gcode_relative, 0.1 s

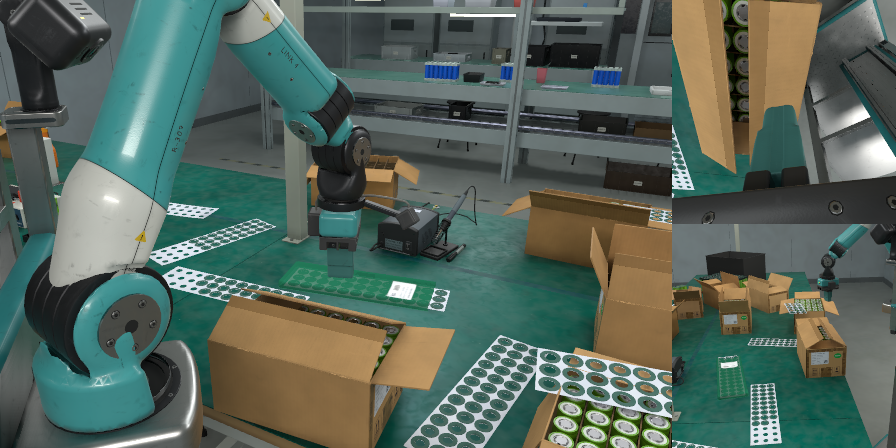R 542 99 317, 0 0 -100, -39 -92 1, 0. Camera 317 -630 692, 26 89 -37, 96 -28 0

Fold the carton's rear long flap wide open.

G91 G1 X-7.4 Y18.7 Z-13.1 A0.1 B-0.4 C-2.8 S1.4
